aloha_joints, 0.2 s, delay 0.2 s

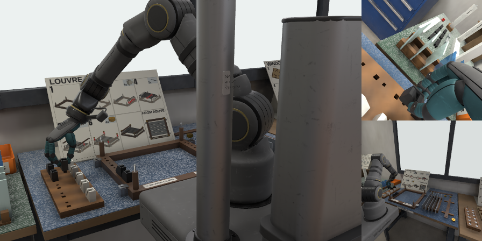R joints -29 33 -5 97 53 47 -102, 439 289 84, 0 0 -100, 0 100 0, 11, tips 13 27 104, 18 50 105, 4 51 105. Torso joints 522. Base. Camera -446 440 421, 83 -49 -26, -51 -86 -1
[-0.501, 0.578, -0.082, 1.685, 0.927, 0.813, -1.778, 0.13, 0.013, 0.027, 0.104, 0.018, 0.050, 0.105, 0.004, 0.051, 0.105, 0.522, 0.000, 0.000, 0.000]

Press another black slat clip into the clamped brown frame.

[-0.333, 0.501, -0.168, 1.794, 0.924, 0.958, -1.983, 0.00, 0.014, 0.043, 0.099, 0.017, 0.040, 0.101, 0.004, 0.047, 0.103, 0.522, 0.000, 0.000, 0.000]
